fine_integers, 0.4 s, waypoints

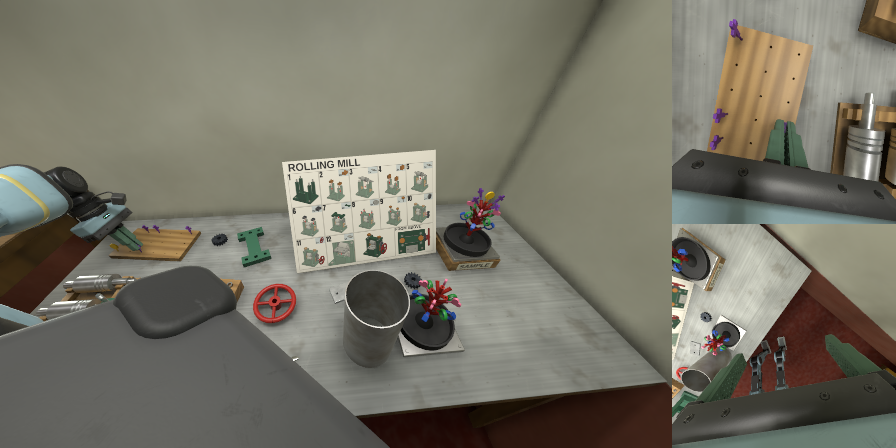R 535 -257 384, 0 0 -100, 0 -100 0, 110. L 194 787 44, 17 -26 -95, -84 -55 0, 3. Base. Head 36 41. Camera 174 50 519, 61 44 -66, 59 -81 0
53521,-25723,38416,-31415,-31,-32,11000,19402,78737,4402,26037,-14125,4201,287,0,0,0,6300,7169

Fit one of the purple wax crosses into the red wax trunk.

53521,-25725,38415,-31415,-30,-31,11000,19662,77176,13121,25889,-14486,4061,0,-12,2,-2,6296,7167
